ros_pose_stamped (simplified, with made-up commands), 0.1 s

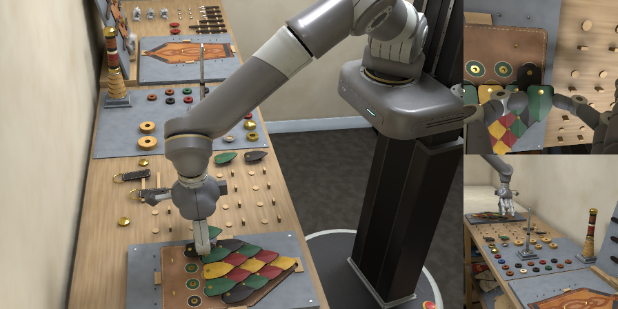R 626 175 57, -11 -10 -99, -21 -97 12, 34, tips 0 -30 158, 30 116 164, 0 27 160, -30 115 164. Base. Camera 864 953 861, -30 -75 -59, -93 36 2
pose: {position: {x: 0.6260, y: 0.1748, z: 0.0572}, orientation: {x: 0.991, y: -0.111, z: -0.047, w: 0.053}}
gripper: {position: 0.0337}
thumb: {thumb_x: 0.0000, thumb_y: -0.0303, thumb_z: 0.1582}
index: {index_x: 0.0303, index_y: 0.1159, index_z: 0.1644}
middle: {middle_x: 0.0000, middle_y: 0.0267, middle_z: 0.1602}
ring: {ring_x: -0.0303, ring_y: 0.1147, ring_z: 0.1644}
base: {forward: 0.0000, left: 0.0000, turn_left: 0.000}

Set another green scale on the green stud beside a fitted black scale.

pose: {position: {x: 0.6483, y: 0.2135, z: 0.0552}, orientation: {x: 0.991, y: -0.111, z: -0.049, w: 0.056}}
gripper: {position: 0.0301}
thumb: {thumb_x: 0.0000, thumb_y: -0.0286, thumb_z: 0.1577}
index: {index_x: 0.0303, index_y: 0.1163, index_z: 0.1637}
middle: {middle_x: 0.0000, middle_y: 0.0246, middle_z: 0.1594}
ring: {ring_x: -0.0303, ring_y: 0.1148, ring_z: 0.1643}
